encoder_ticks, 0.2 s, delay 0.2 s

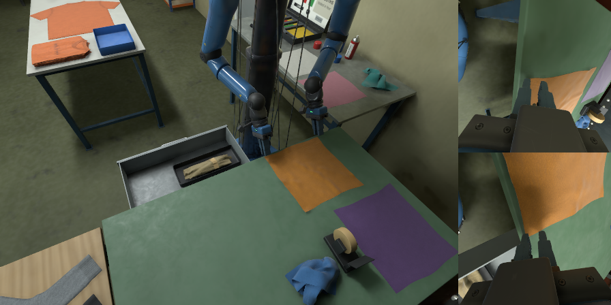R joints -26 -30 113 -10 -49 -72, 351 -119 191, 56 12 -82, 80 17 57, 16. L joints -42 -37 117 -32 -61 155, 291 165 191, 56 12 -82, 80 18 57, 16. Torso joints 800. Base. Camera 955 -440 1007, -61 15 -78, 23 97 2
1756,1706,3336,1929,1486,1233,16,1572,1625,3374,1687,1351,3814,16,800,0,0,2048

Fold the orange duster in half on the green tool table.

1800,1817,3381,2005,1191,1142,16,1786,1701,3456,1903,1184,3488,16,800,0,0,2048
